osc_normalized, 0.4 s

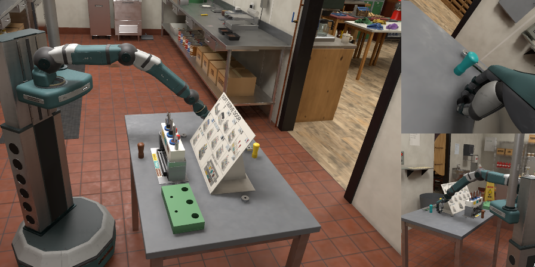R 714 374 869, 1 1 -100, 88 48 1, 15, tips 16 30 124, 21 60 125, 4 60 125. Base. Camera 1193 -1086 1714, -30 82 -49, 92 38 7

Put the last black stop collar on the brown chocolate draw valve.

[-0.001, -0.001, 0.223, 0.000, 0.000, 0.000, 0.99, -0.003, 0.007, -0.002, 0.000, 0.000, 0.000, 0.000, 0.000, 0.000, 0.000, 0.000, 0.000]
